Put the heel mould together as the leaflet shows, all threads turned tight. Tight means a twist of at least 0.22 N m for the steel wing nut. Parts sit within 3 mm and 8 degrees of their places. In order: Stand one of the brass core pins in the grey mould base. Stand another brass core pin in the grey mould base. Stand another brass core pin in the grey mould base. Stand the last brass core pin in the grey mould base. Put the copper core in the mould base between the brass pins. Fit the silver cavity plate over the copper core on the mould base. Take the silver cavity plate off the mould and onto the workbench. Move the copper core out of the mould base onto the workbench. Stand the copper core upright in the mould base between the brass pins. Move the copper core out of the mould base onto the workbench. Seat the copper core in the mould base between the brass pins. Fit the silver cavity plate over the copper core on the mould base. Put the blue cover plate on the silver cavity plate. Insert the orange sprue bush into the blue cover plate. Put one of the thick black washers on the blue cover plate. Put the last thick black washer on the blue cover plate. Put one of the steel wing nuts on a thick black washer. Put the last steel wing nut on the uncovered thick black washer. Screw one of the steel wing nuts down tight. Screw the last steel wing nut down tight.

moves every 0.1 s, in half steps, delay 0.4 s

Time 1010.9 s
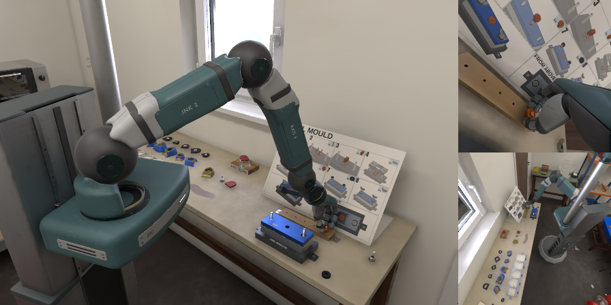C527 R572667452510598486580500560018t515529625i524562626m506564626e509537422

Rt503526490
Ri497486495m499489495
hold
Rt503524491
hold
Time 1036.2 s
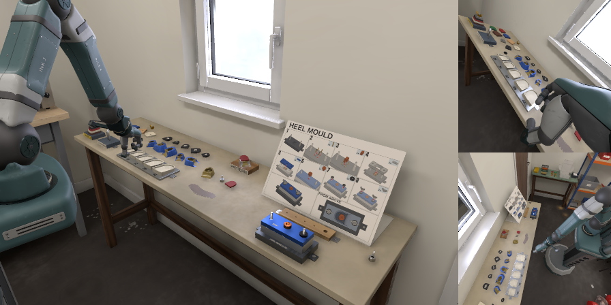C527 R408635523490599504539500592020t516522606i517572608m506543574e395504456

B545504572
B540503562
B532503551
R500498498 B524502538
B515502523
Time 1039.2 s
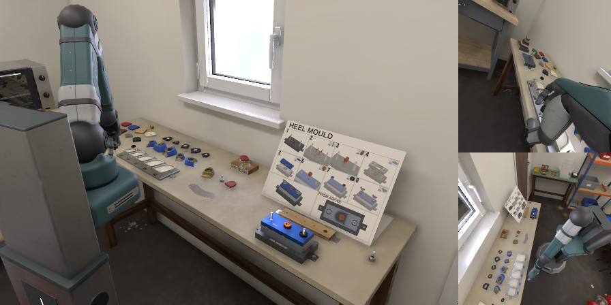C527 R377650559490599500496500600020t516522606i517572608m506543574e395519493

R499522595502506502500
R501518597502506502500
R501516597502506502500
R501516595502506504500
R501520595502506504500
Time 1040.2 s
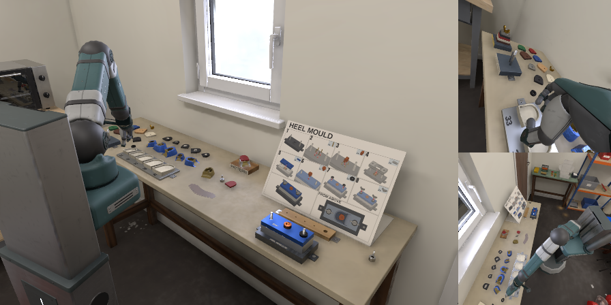C527 R377661608485599500507501600020t516522606i517572608m506543574e394545516

R503522549
R503510527
R501504508
hold
hold
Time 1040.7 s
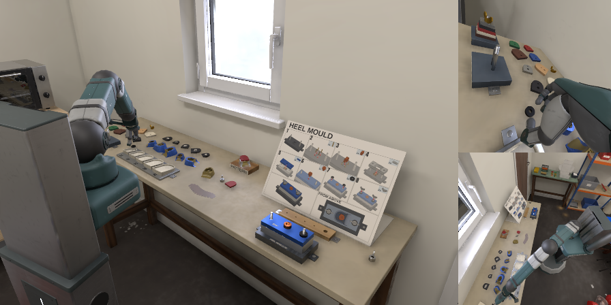C527 R376670628483599500511501599020t516522606i517572608m506543574e395570525

R500510500502504502500
R502524498502506504500
R502530498502506504500
R502526500502506504500
R500514500
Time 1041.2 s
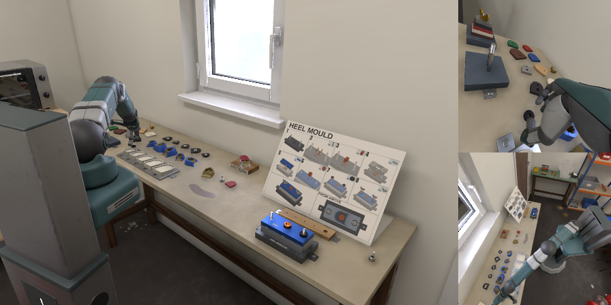C527 R377671631483599501511501599020t516522606i517572608m506543574e395575526

R500512496t500501501
R500510496500500500500t500504500i501495500
hold
Rt498503500i500495500
Ri500495500
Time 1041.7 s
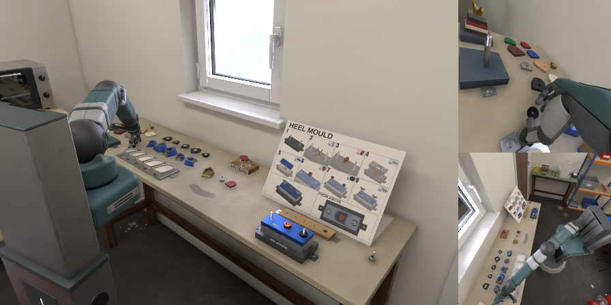C527 R377676632479598503516500599020t518523606i517572608m506543574e395578527

Rt498502500
Rt499502500i501495500
Rt499503500i501495500
Rt499501500i500500501
Ri500499499m500500499
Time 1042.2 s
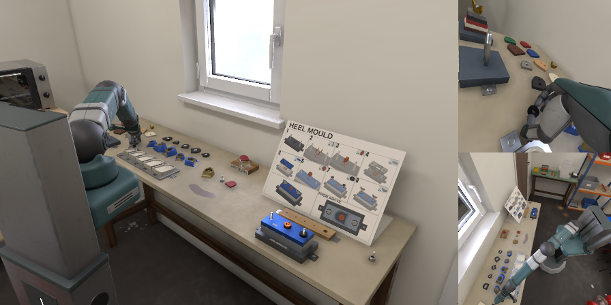C527 R377677631479598503516500599012t519527606i518565607m506543574e395579527

Rm500500497
Rt500502500i500497499
Rm500500497
hold
hold
R500496500m500500498
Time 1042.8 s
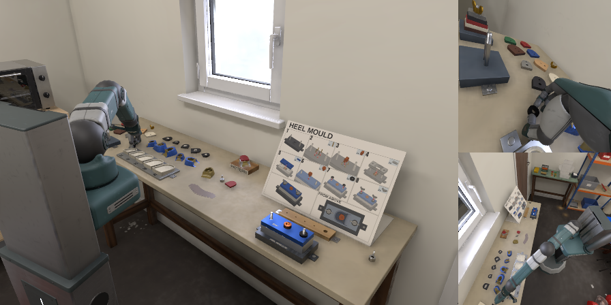C527 R377677631479598504516500599009t518529606i518563608m506543573e395579527

R500488500
R500480498
R505476494
R516466482500502500500
R528450469500504500500
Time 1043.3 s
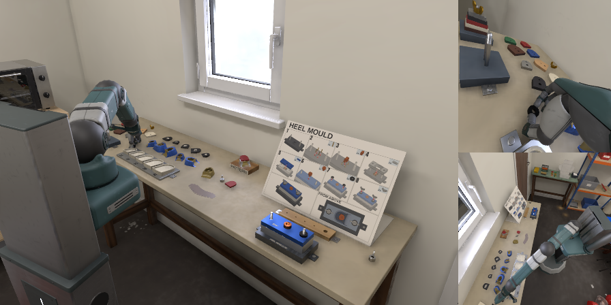C527 R377677631479598503516500599008t518530606i518563608m506543570e395578527

R537436454500506500500
R544428445500506500500
R551428439498508500500
R556436436498508500500
R560450430498508500500
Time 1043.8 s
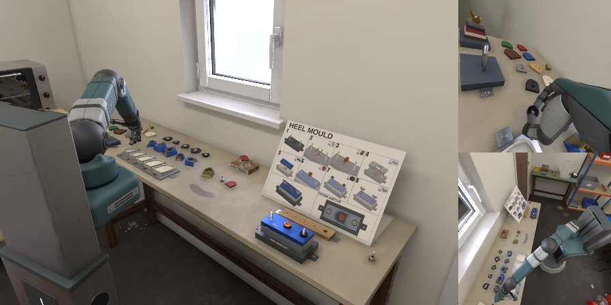C527 R380668628480598504517500599008t518530607i518563608m506543568e396566525

R565466423498510500500
R569484419498512500500
R569496419498512500500
R571500419498514500500
R572502417498514500500
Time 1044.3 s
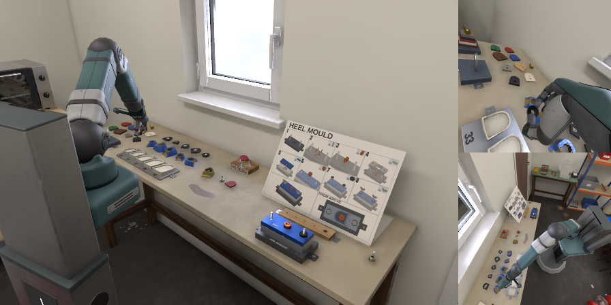C527 R394651611480598506524499597008t518530607i518563608m506543568e403541514

R572502417498516500500
R572500417498516500500
R572500417498516500500
R572502417500518500500
R574502418500520500500
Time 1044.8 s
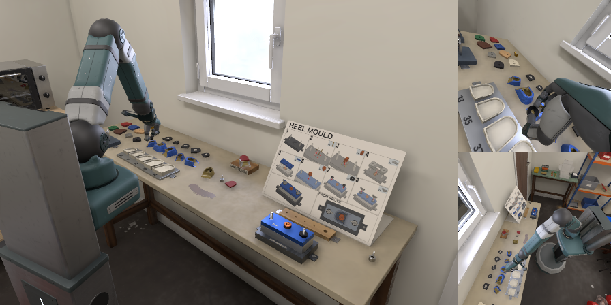C527 R412649588480598508536500593008t518530607i518563608m506543568e410528503

R574500418498520500500
R574500418498520500500
R574500418498522500500
R574500418498524500500
R574500416500524498500
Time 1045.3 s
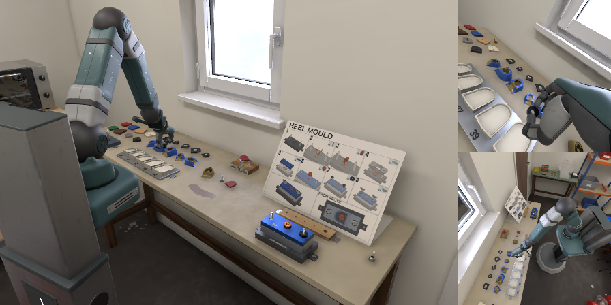C527 R431649566482598512552500586008t518530607i518563608m506543568e418520494

R574502416500524498500
R574502416498526500500
R574500416498528500500
R574500416500528500500
R574500416500530500500
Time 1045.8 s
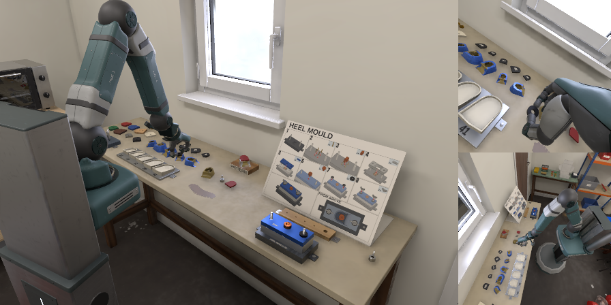C527 R448649546484598514567500574008t518530607i518563608m506543568e426516484

R576500414498530500500
R576500414498530500500
R574500414498530498500
R574500414498530498500
R574502412498530500500
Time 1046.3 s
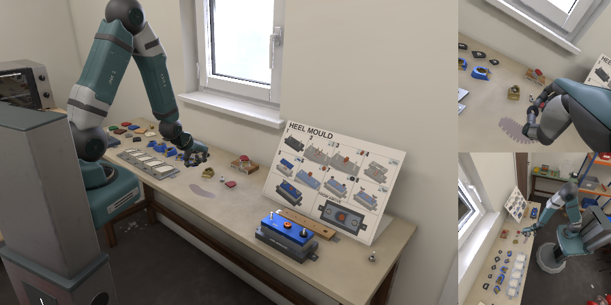C527 R469649522489598518586500552008t518530607i518563608m506543568e434514474

R574502412498530500500
R574500412500530500500
R574500412500530498500
R574500412498528498500
R574500412498526500500
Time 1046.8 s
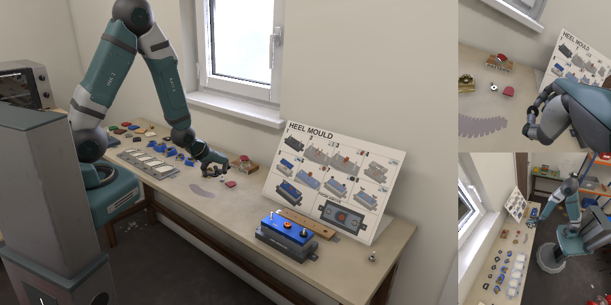C527 R488649499494598520597500526008t518530607i518563608m506543568e441514464

R574502412498526500500
R572506412498524500500
R572510412498524498500
R572514413500522498500
R568516417500520500500
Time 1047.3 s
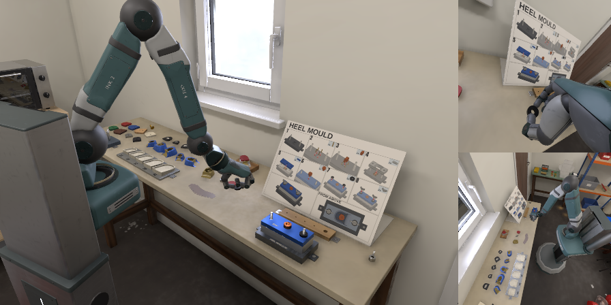C527 R507649477500598521600500499008t518530607i518563608m506543568e449515454

R556514430498516500500
R540510448498510500500
R521506470500506498500
hold
R500500496
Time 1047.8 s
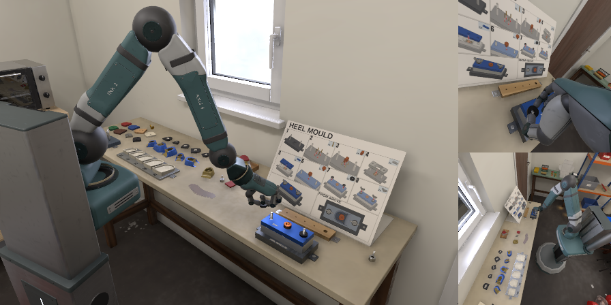C527 R524651457504598521598500480008t518530607i518563608m506543568e458521445

hold
hold
R500500500500500500500
R500500504
R499502510504502498500
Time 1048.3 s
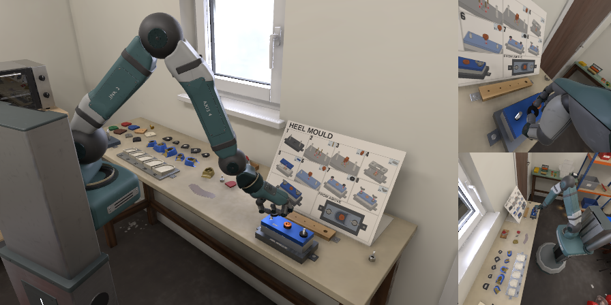C527 R531653448506598520596500473008t518529607i518563608m506543568e461523442

R496504514506504499500
R496504516506504499500
R496504518506504499500
R496506518506504499500
R497506512504502498500
R499506506502502498500
R500506502
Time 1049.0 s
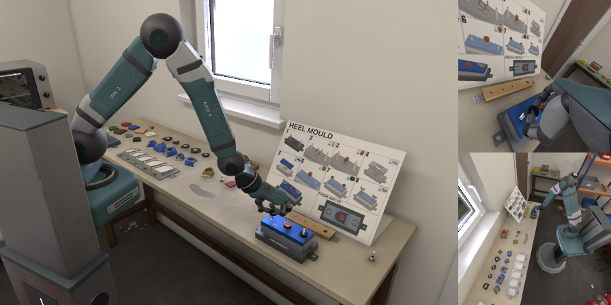C527 R531654451507597523596500471008t518530607i518563608m506543568e461524443

hold
hold
hold
hold
R500506500
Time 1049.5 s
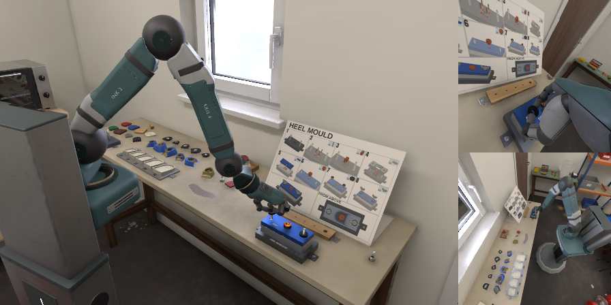C527 R530655453509596526595500468008t518530607i518563608m506543568e462525444

R500512500
R500516500
R500516500
R500516500
R500514500i500499500
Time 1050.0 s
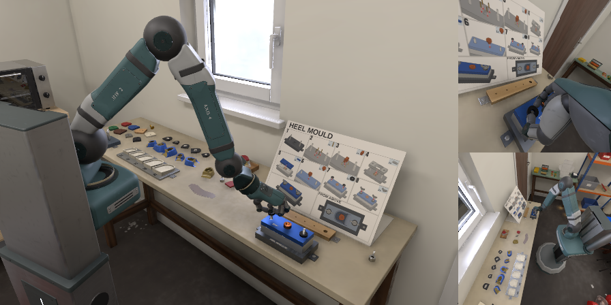C527 R530656453509596526595500468008t518529607i518563608m506543568e463525444

R502508500t500501500
Rt500499500i500501500
R500502500t500496501i500503500
Rt499494501i499506499
Rt499492501i499508500m500500503
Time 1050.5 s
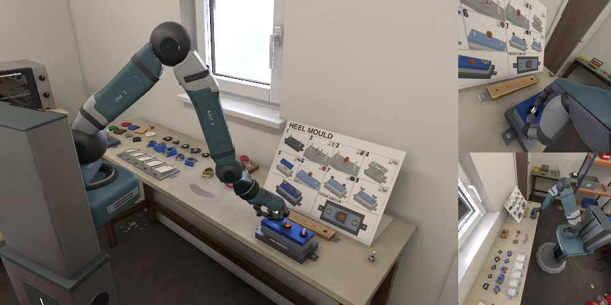C527 R530661453509596526595500468008t518529607i518563608m506543568e466528444

Rt499496499i499506500m500500504
Rt499498499m500500505
hold
hold
R500480500m500500501
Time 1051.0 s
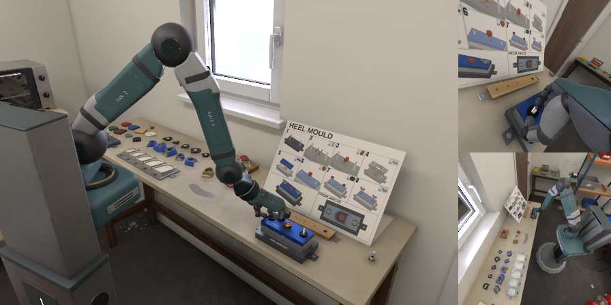C527 R530661453509596526595500468017t518524608i517568608m506543569e466529444

R500458500
R500452500
R500458500
R500476500
hold
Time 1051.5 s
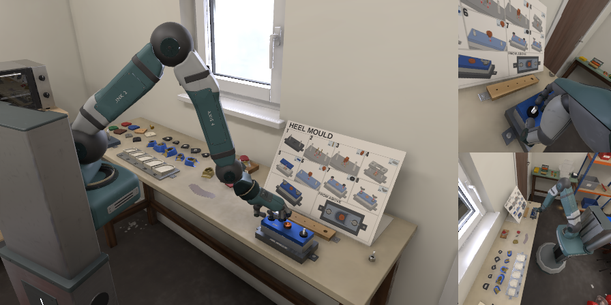C527 R530659453509596526595500468020t517522607i517571608m506543574e465528444

hold
hold
Rt500500501i500501502
Rt501495508i499508510
Rt502483516i498520516
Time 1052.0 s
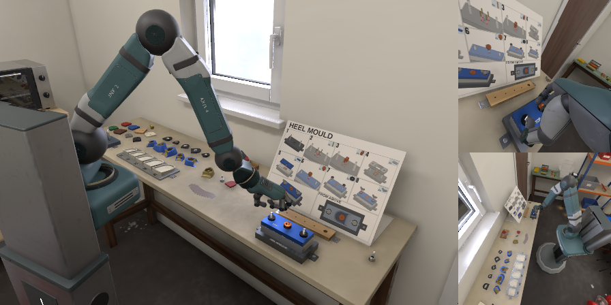C527 R530651453509596526595500468020t517522607i517571608m506543574e459522444

Rt500472515i499527513
Rt500473508i500521506
Rt498482501i501513499
Rt498492499
Ri500503499
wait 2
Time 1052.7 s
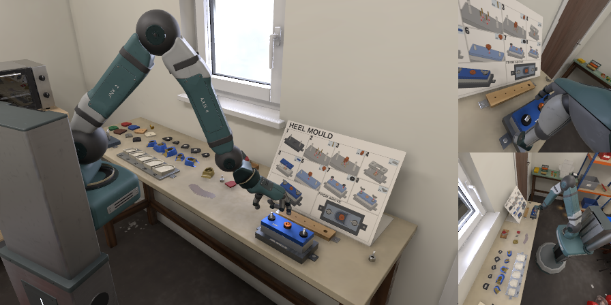C527 R530651453509596526595500468061t518496624i515600625m506543574e459522444

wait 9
R521494488502504500500t500516501i500482502
R545488475502508500500
R565484461504512498500t500514501i500485501
R580480453504516496500t500511500i500489500
R586482447504516496500t500513500i500489500
